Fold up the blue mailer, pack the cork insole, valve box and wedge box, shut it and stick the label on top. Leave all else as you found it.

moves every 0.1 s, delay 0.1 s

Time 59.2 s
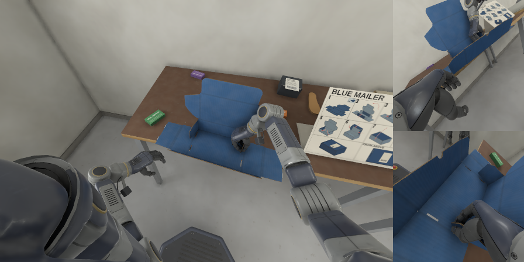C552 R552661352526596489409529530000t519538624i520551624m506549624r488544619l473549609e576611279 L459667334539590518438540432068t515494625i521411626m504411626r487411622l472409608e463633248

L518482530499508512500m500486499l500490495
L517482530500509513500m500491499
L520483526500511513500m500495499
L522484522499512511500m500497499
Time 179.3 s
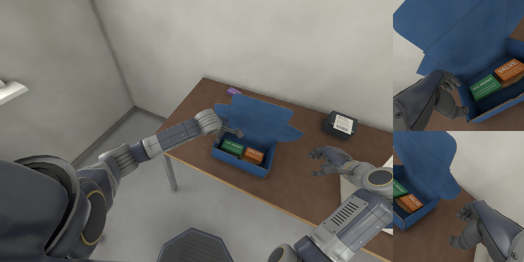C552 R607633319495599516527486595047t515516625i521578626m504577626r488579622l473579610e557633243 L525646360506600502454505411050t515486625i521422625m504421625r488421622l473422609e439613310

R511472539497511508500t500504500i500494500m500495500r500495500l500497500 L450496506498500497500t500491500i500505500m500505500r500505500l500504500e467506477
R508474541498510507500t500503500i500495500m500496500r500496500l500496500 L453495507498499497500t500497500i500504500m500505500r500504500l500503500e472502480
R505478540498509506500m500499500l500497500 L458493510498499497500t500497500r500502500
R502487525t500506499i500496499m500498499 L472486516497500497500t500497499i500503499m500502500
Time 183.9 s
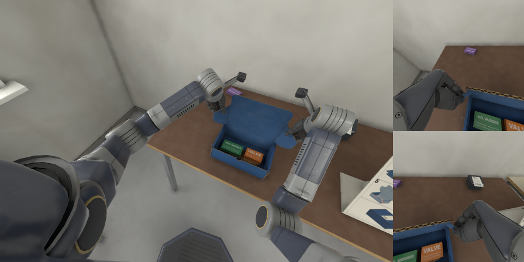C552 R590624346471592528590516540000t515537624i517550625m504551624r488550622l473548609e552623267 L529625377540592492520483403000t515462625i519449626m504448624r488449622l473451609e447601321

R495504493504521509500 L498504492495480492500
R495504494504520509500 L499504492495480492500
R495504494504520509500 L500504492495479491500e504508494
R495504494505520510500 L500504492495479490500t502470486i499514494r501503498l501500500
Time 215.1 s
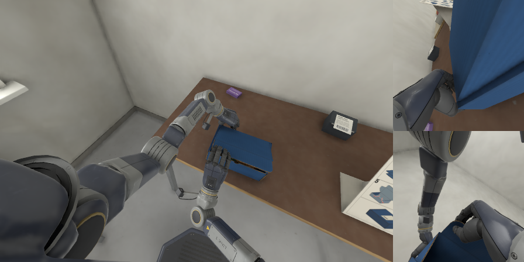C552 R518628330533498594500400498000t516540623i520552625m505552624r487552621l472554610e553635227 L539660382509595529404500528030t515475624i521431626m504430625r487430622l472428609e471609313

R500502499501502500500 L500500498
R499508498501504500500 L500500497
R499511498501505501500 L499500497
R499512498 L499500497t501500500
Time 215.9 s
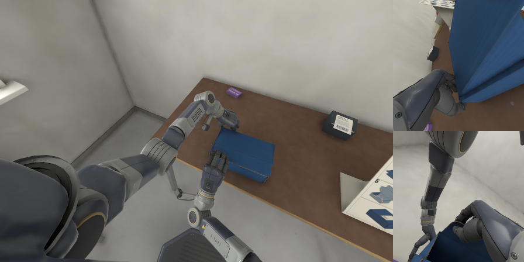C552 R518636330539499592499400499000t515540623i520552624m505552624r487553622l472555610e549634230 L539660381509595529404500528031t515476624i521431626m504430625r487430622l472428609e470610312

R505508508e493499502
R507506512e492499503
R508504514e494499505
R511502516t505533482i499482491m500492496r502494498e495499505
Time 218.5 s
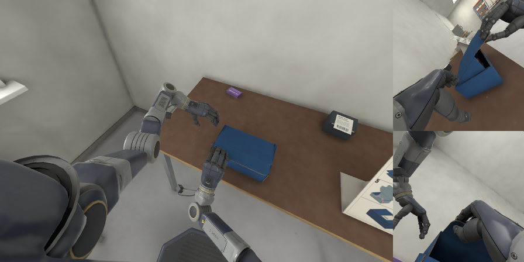C552 R519636334538499592499400500000t516541622i521553625m505553624r488553622l472555610e546634231 L510649374544589491416545530080t515501624i521406625m504406626r487405621l472404607e456611313

L492513454493503495500
L496511464495502497500e494521473
L499505482
hold
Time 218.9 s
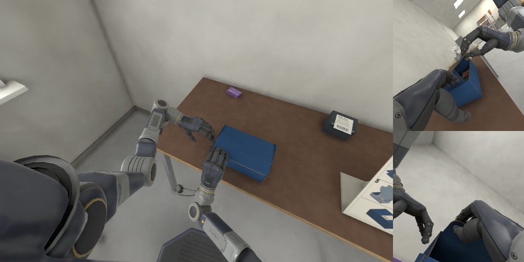C552 R518636334538499592499400500000t516541622i521553625m505553624r488553622l472555610e546634232 L507654358550585483420553529080t515501624i521406625m504406626r487405621l472404607e454620303

hold
hold
hold
hold
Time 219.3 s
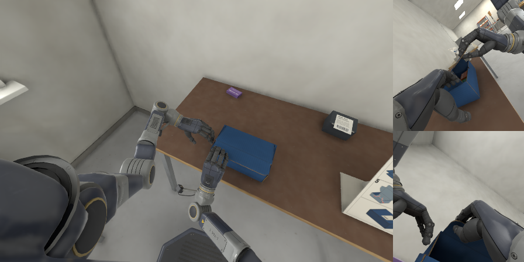C552 R518636334539499592499400500000t516541622i521553625m505553624r488553622l472555610e546634232 L507654357550585482420553529080t515501624i521406625m504406626r487405621l472404607e454621303

L501499498
hold
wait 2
L503508499500501500500
L506517498500502500500
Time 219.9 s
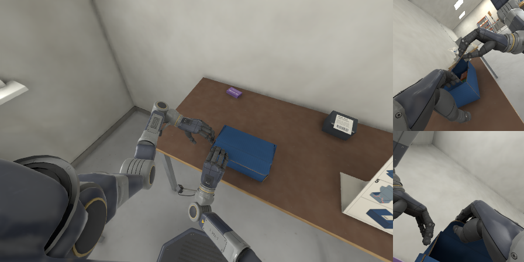C552 R518636334539499592499400500000t516541622i521553625m505553624r488553622l472555610e546634232 L507655357550585482420553529080t515501624i521406625m504406626r487405621l472404607e454620303

L505519498
R501497500 L503516499
R502488503498500503500 L502513498
R504477508495501505500 L503511497m499504501
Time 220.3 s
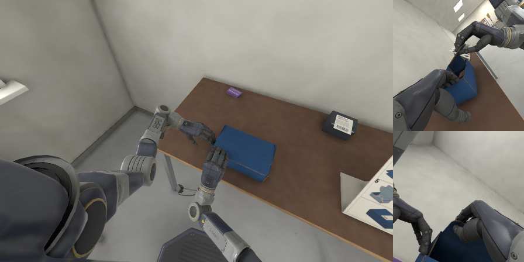C552 R519636334539499592499400500000t516541622i521553625m505553624r488553622l472555610e546634232 L508660358552584481422555530083t515501624i521404625m505402624r487405621l472404607e455619305

R506473511494500505500 Li500504501m499506501
R507473512494500505500 Li500505501m499507502
R507474513494500505500 Li500506501m499508502
R508474514494500505500 Lm499509502
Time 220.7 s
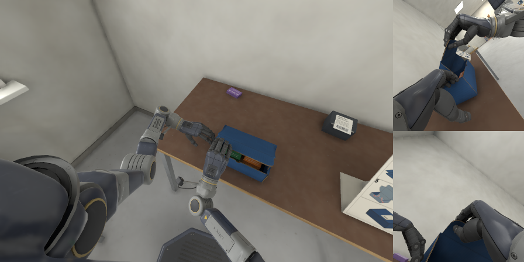C552 R522625340539512591506401511000t515541622i521553625m505553624r488553622l472556611e550635230 L508660358553583481423556530084t515501624i521402625m505401624r487405621l472404607e455619306

R509475516495500505500 Li500507501m499510502
R510476517495500505500 Li500507502m499511502
R510477518495500505500 Li500507502
R509479517495500504500 Li500507502m499512502
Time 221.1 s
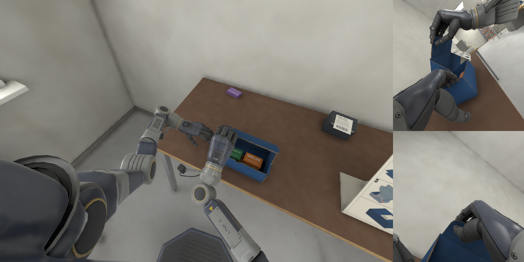C552 R526616347537524590512403522000t515541622i521553625m505553624r488553622l472557611e548634231 L508660358553582481423557530083t515501624i521404625m505402625r487405621l472404607e455618306

R506486511498500503500 Li500508501
Lm498513501
Ri499481491r500495498l502493498
Lm498513501
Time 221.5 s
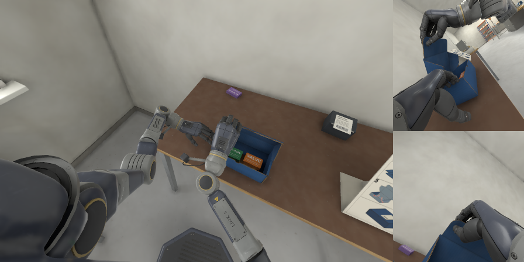C552 R528612351536530588514405527000t515541622i520553625m505553624r488552622l472557611e547634232 L508660358553582480423557530082t515501624i521405626m504403625r487405621l472404607e455618306

R499498499503501500500 Lm498514501
R498502497508502497500 Li501508500
R497506496514502495500
R497510496515502494500 Lm499515500
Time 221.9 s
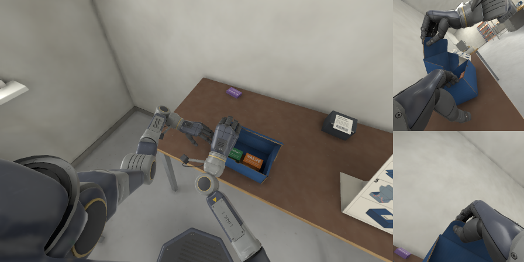C552 R527613350539520590510402518000t515541622i520553625m505553624r487553623l472557611e547634233 L508660358553582481423557530082t515501624i521405625m504403625r487405621l472404607e455619306

R498513497513502494500
R499517498511501496500 Lm499515500
R500521500509501497500
R501523503506501498500r501493497 Li501508501m499516500
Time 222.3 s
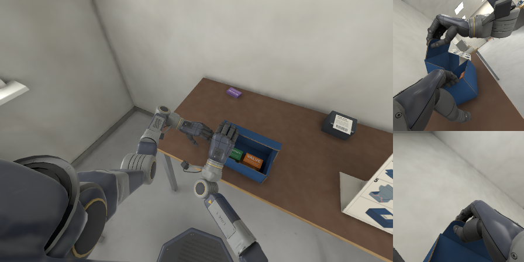C552 R526618348542503591501400503000t515542622i520553625m505553625r487553623l472557611e546634235 L509660358553582481423557530081t515501624i520406625m504404625r487405621l472404607e455619307

R503524505503501500500
R505525507501500501500
R506525509501500501500e491498508 Li502507501
R507524511501500501500e490497510 Li502507502
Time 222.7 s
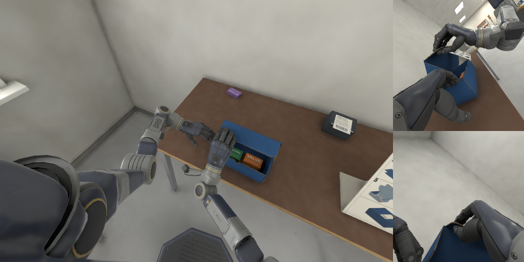C552 R527626349542498591499400498000t515540623i520553625m505554624r486554623l473551609e543633239 L509659358553582481423557530081t515501624i520406625m503404625r487405621l472404607e455619307

R507522511500500501500t506533481l500499500e492497511 Lm500516500
R506518510e496497507 Li503507502m500517500
Rt505533482i499481490r502491496l500499499e499499503
R506512508496499502500
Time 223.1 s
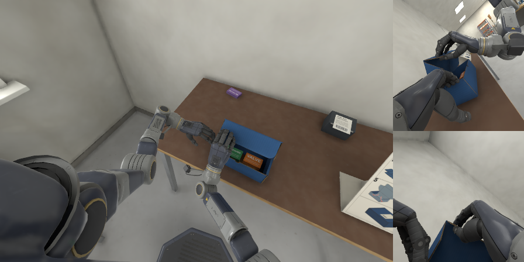C551 R527629351543494590498400494000t515540623i520554625m505556625r486555623l473551609e541633242 L509659359553583481423556530080t515501624i520407626m503405626r487405621l472404607e455619308

hold
R505513508494499502500t504526488i498485494m500491497r501493497l500499500 Li503506500
R505516508493500503500t501509497i499495498m500497499r500498499l500500501
R505519507492501504500t500499500i500501500m500501500r500501500l500501500 Lm500517499
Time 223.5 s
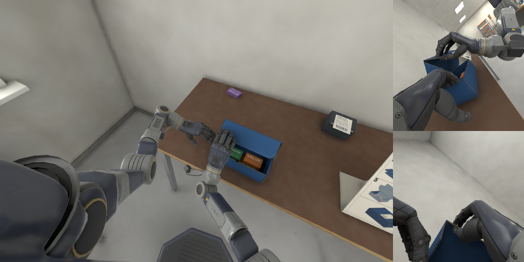C551 R527630351543494590497400495002t515539623i520555625m505557625r486557623l473550609e541633243 L509659359553582481423557530080t515501624i521407626m504405625r487405621l472404607e455619308

R505521506491502505500t500499500i501501500m500501500r500501500l500503500 Li503505500
R505521505490503506500t500499499i500501499m500501499r501501499l500504500
R505520504487503508500t500501498i500501499m500500499r501501499l500505500 Li502505501
R505520503485503509500t500494499i500511499m500507499r500509497l499517500
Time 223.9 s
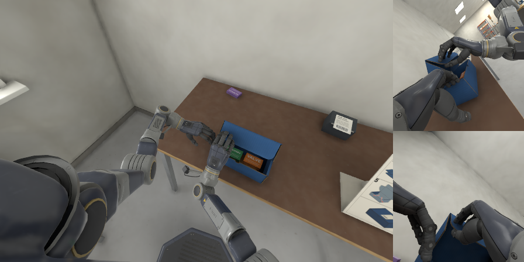C552 R527636351547508588504400506020t515529625i521561626m505566626r486563624l473554609e540632241 L509659358553582481423557530080t515501624i522406625m504405625r487405621l472404607e455619307

R505519503484503509500t500486498i500520498m499515498r501523498l499522501 Li501505501
R503514500484502509500t500483500i500520499m499517498r501518498l499519501 Lm500518499
R494507483485502508500t500488501i500512500m498514499r501510499l500513500
R485499466487502507500t500496501i500505501m498509500r501500499l501508499 Li500505501
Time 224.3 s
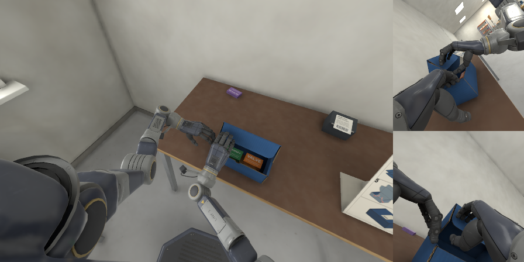C552 R526642347548532582517405527053t515515624i521582625m504584624r487581621l472577610e542633235 L509659358554582481423557530081t515501624i522406625m505404625r487405621l472404607e455619306

R481491462488501506500m499501500r500499500 Lm499519499
R483485466488501506500i499499500m500495501
R488477476487501508500i499498500m501493501l500501500
R492468486486500509500i500497500 Li500505501
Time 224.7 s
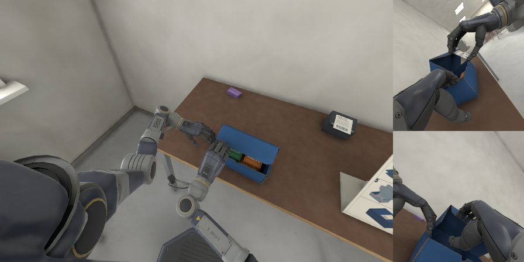C552 R519636333544551574527414544053t515514625i521582625m503582625r487580621l473582609e547634230 L509659358553582480423557530080t515501624i522406626m504405625r487405621l472404607e455618307

R497462495486500508500
R502460502485500508500m500499500e481497505 Lm500520499
R508460512485500509500i500499500e471494510 Li500505500
R512461519485500509500e464491518 Li499504500
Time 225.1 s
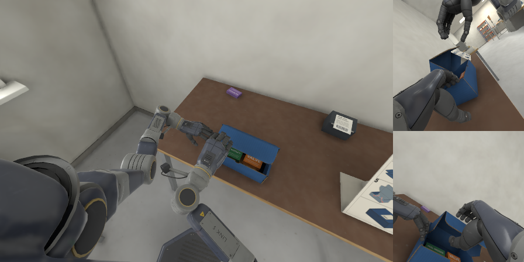C552 R518620333536572560537430562050t515514625i521580625m504580625r487580621l473582609e540633233 L509660358553582480423557530080t515501624i522406626m504405625r487405621l472404607e455618307

R519468527486500508500e461488526
R522475534487500508500e462484532
R526483539488500507500e466479537 Lm500520499
R526489539489500506500
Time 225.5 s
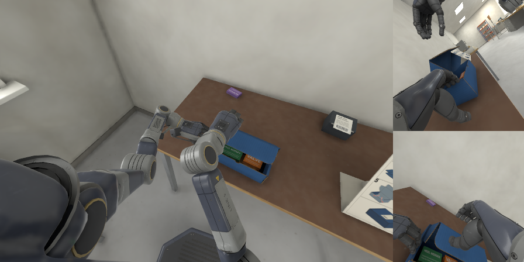C552 R527609347526586543545450574050t515514625i521579625m504580625r487580621l473582609e523626246 L509659358553582481423557530080t515501624i521406625m504405625r487405621l472404607e455619306

R517495525493500504500
R507499508 Lm500521499
hold
hold
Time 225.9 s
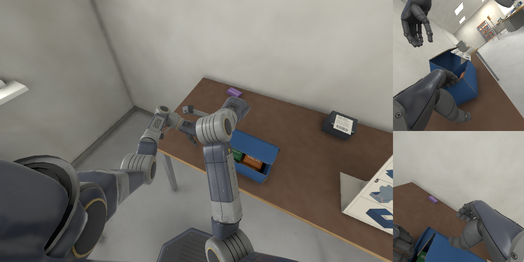C552 R531607353522590538547456577050t515514625i521579625m504580625r487580621l473582609e519622253 L509659358554582481424557530080t515501624i521406625m504405625r487405621l472404607e455619306

R501501500
Li499503501
R502502501
R502503501
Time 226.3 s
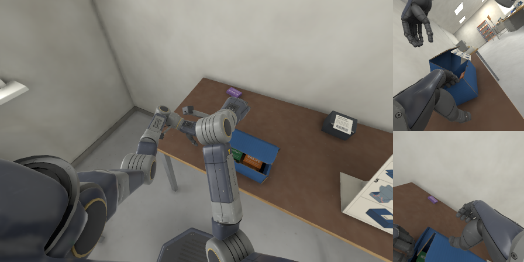C552 R531608353523590538546456577050t515514625i521579625m504580625r487580621l473582609e520622253 L509659358554582481424557530080t515501624i521406626m503405625r487405621l472404607e455619306

R502502501
Lm501522498
hold
hold
R499511496
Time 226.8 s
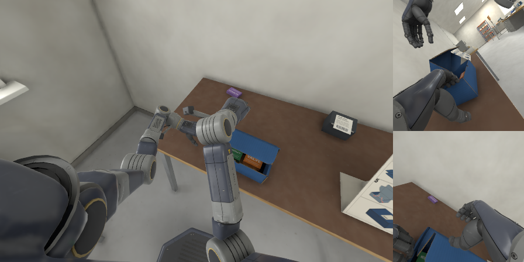C552 R532608353523590538547456577050t515514625i521579625m504580625r487580621l473582609e520622253 L509659358554582480424557530080t515501624i521406626m504405625r487405621l472404607e455618306

R497522492
R497526492 Li499503500m501523498
R498525494499501501500
R499526497498501501500
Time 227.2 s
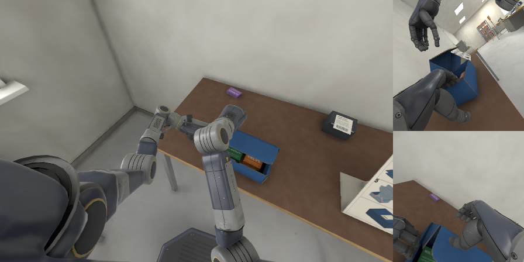C552 R530617351523590538547456577050t515514625i521579625m504580625r487580621l473582609e524626247 L509659358554582480424557530080t515501624i521406625m504405625r487405621l472404607e455618307

R501527500498500501500
R503527503500500500500
R504527505503500498500 Li499502500
R504527504507500495500 Lm501523498
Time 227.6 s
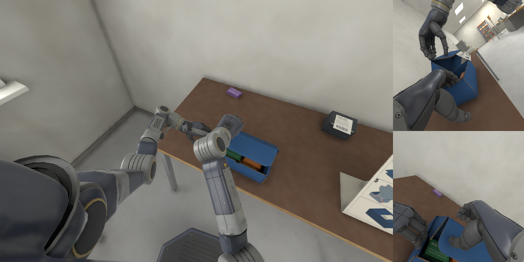C552 R530627351522591536547458577051t515514625i521579625m504580625r487580621l473582609e528628245 L509659358554582481424557530080t515501624i521406625m504405625r487405621l472404607e455618307

R503528502511500494500t501501500
R500527498513500493500
R498525494514500491500
R496523492515500491500 Li498501501
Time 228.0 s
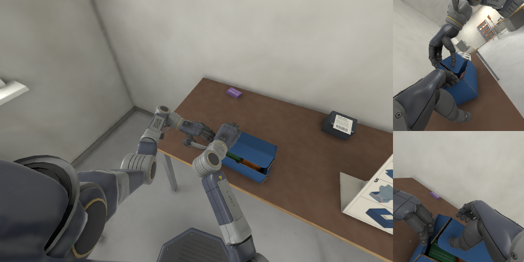C552 R530639351531580551542441569052t515512625i521579625m504580625r487580621l473582609e538633237 L509659358554582481423557530080t515501624i521407625m504405625r487405621l472404607e455619307

R496520491513500492500t500503500 L501510498
R497512492504500498500 L500500500500501505500
R498504493493500504500t500503499 L499488503501502505500
R498502493487500508500 L498475505501503503500i500501500m500500501
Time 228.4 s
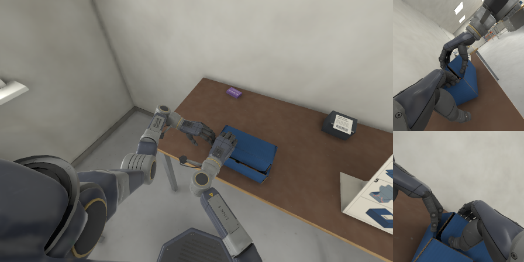C552 R528646348536572559538431562052t515513625i521580625m504580625r487580621l473582609e541634233 L508659358551583480423555531071t515501624i520407626m505424624r487405621l472404607e455618306

R498503492487500508500t500505500i500497500r500495500l500495500 L497470504501503502500i501499500m499483502
R498505493487500508500t500508500i500495500m500497500 L498481501m499481501
R498508494486500508500t500499501i500498500m500498500r500501500l500501500 Lm499487500
R498511495486500508500r500503500e488497504 Li501499499m500494500
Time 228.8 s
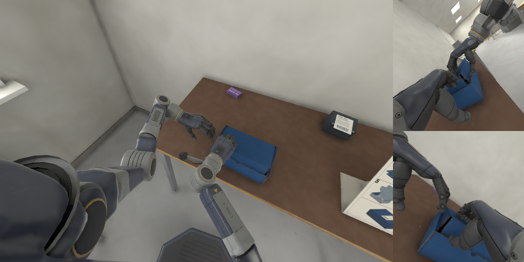C552 R527648344526587543545450574046t515519624i521579626m504580625r487577622l473578609e539633234 L507650359549585479422553534078t515501624i520406626m504410625r487405621l472404607e455617308

R499513497488500508500
R499514497489500507500
R500513498491500506500
R500508498m500497500
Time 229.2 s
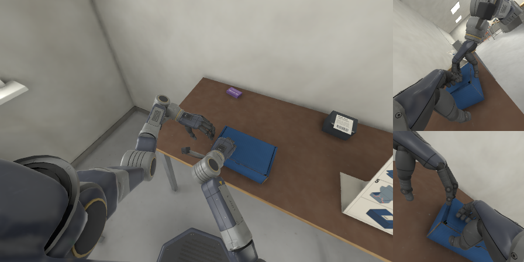C552 R526654342516595526550469581050t515515625i521579626m504581625r487580622l473582609e535632236 L507650359549585479422553534080t515501624i521406625m504406625r487405621l472404607e455617308

R500502498m500496500
R501492499501500499500
R501479499502500498500
R500470499504500498500m500499500
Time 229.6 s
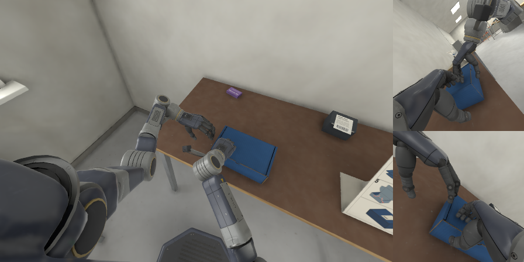C552 R526652342516595525550470582049t515515625i521579626m504578625r487580622l473582609e534632237 L507650359549585479422553534080t515501624i521406625m504406625r487405621l472404607e455617308

R499470498504500498500m500501500
R500482498
R501494499
Rm500501500
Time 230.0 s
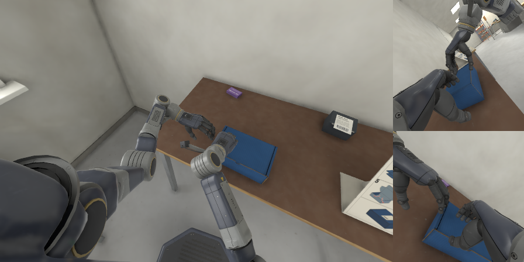C552 R526643342518594529549466580049t515515625i521579626m504579625r487580622l473582609e533631238 L507650359549585479422553534080t515501624i521406625m504406625r487405621l472404607e455617308

hold
hold
hold
R500499498
R500498497
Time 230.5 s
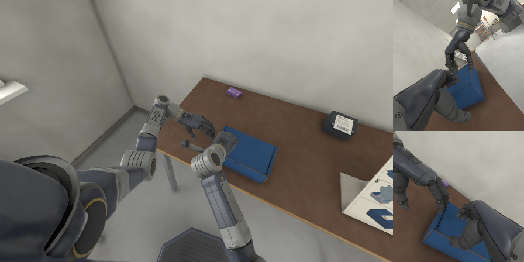C552 R526643342518594529549466580050t515515625i521579626m504579625r487580622l473582609e533631238 L507650359549585479422553534080t515501624i521406625m504406625r487405621l472404607e455617308

hold
hold
R520499501503502495500t500502500i500498500m500498500r500498500l500499500 L493488509501498503500t500498500i500503500m500501500r500502500l500499500
R540498502505504490500t500505499m500499500r500496500l500496500 L487479521503496506500t500489500i500512500m500510500r500511500l500506502
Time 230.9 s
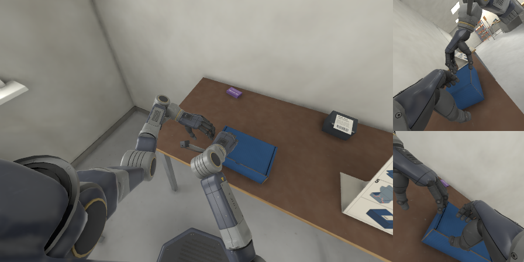C552 R527642342519594529549465580050t515515625i521579626m504579625r487580622l473582609e533631237 L507649360548585479422553534080t515501624i521406625m504406625r487405621l472404607e455617308

R548497502505505488500t501517497i500491499m500496499 L487479528507492511500t500487500i500514500m500512500r500513500l500509503
R548497503505504488500t500504500i500497500m500499500 L490485530509489516500t499488500i500513500m500512500r500513500l500512502
R547498503506504488500t501515497i500491498m500494499 L493489531511487519500t500489500i500512500m500512500r500512500l500510500
R547498503506504488500t499493501i500503500m500499500 L494491533512486521500t500490500i500505500m500511500r500505500
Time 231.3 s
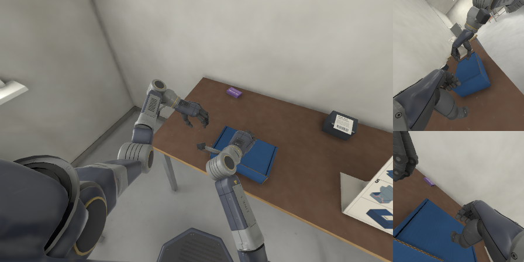C552 R551641344540585535546449573034t516525624i521572625m504576625r487576622l473578609e541633234 L500642375529596498408529525050t515486624i521422625m504420626r487421621l473418610e452612313

R547498503505505488500 L495492534512485521500i500504500m500505500r500505500l500507499
R547498503505505487500i500505501 L495492531511486519500t500498500i500503500m500503500r500503500l500503500
R547498503506504487500m500501501 L497495519507492512500t500501500i500500501l500503500
R547498502506504488500 Lt500493499i500504500m500504499r500502500
